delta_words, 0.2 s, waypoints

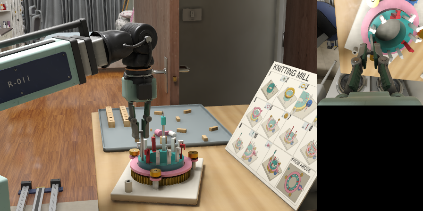R -48 339 1088, 1 100 1, 93 -1 37, 12. Base. Camera 479, 0 24 97, 100 1 0

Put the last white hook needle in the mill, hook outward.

R down 7 close 12 B500500500
